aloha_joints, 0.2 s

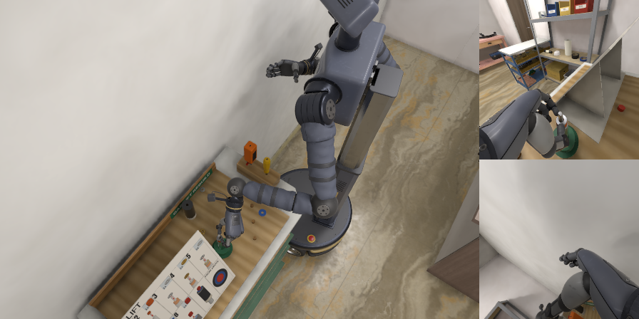R joints -42 12 -3 132 123 -48 -16, 265 -57 379, -5 96 28, 99 1 15, 96, tips 15 -12 123, 21 106 124, 4 106 125, -13 107 122, -28 104 102. L joints -31 31 22 112 -9 -92 137, 256 602 145, 36 34 -87, 69 -73 -1, 9, tips 18 -29 107, 18 -62 108, 6 -44 66, -10 -42 59, -21 -41 53. Torso joints 926. Camera -21 972 1500, 22 -46 -86, -92 -40 -2
[-0.541, 0.546, 0.391, 1.946, -0.154, -1.608, 2.382, 0.09, 0.018, -0.029, 0.107, 0.018, -0.062, 0.108, 0.006, -0.044, 0.066, -0.010, -0.042, 0.059, -0.021, -0.041, 0.053, -0.737, 0.203, -0.047, 2.299, 2.145, -0.833, -0.283, 1.00, 0.015, -0.012, 0.123, 0.021, 0.106, 0.124, 0.004, 0.106, 0.125, -0.013, 0.107, 0.122, -0.028, 0.104, 0.102, 0.926]

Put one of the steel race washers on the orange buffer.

[-0.541, 0.547, 0.394, 1.947, -0.151, -1.609, 2.381, 0.09, 0.018, -0.028, 0.107, 0.018, -0.063, 0.108, 0.006, -0.044, 0.066, -0.010, -0.042, 0.058, -0.021, -0.041, 0.052, -0.736, 0.203, -0.048, 2.299, 2.144, -0.833, -0.283, 1.00, 0.015, -0.012, 0.123, 0.021, 0.106, 0.124, 0.004, 0.106, 0.125, -0.013, 0.107, 0.122, -0.028, 0.104, 0.102, 0.926]
